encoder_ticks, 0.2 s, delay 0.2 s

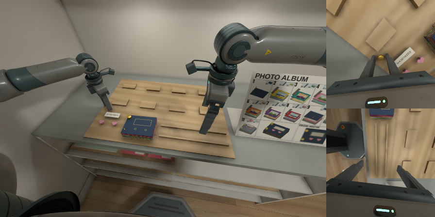R joints 105 32 -88 126 -74 91 13, 447 -101 167, 1 0 -100, 99 -14 1, 128. L joints 85 63 -88 106 87 -88 3, 566 404 23, 0 0 -100, -64 -77 0, 39. Torso joints 601. Base. Head 9 47. Camera 134 13 525, 67 10 -73, 15 -99 0
3244,2412,1045,3487,1201,3078,2192,128,3013,2765,1046,3251,3035,1048,2080,39,601,0,0,2048,2146,2582

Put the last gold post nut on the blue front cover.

3245,2412,1046,3486,1202,3078,2192,128,3018,2765,1041,3249,3040,1049,2078,12,600,0,0,2048,2146,2582
